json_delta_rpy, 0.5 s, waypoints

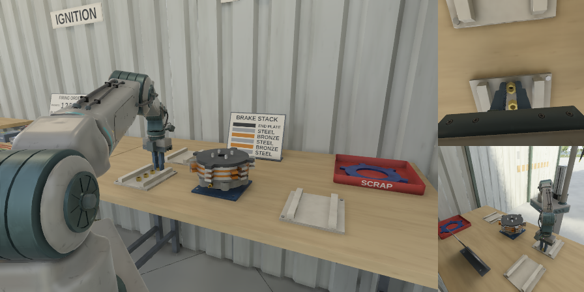R 432 607 23, 0 1 -100, 49 -87 -1, 16. Base. Camera 89 -324 370, 55 79 -27, 82 -57 -2

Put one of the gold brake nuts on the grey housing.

{"arm": {"position": {"x": 23.9, "y": -44.8, "z": 73.6}, "rotation": {"roll": 0.0, "pitch": -0.1, "yaw": 38.9}, "grip": 0.00}, "base": {"forward": -1.0, "left": 0.0, "turn_left": 0.0}}
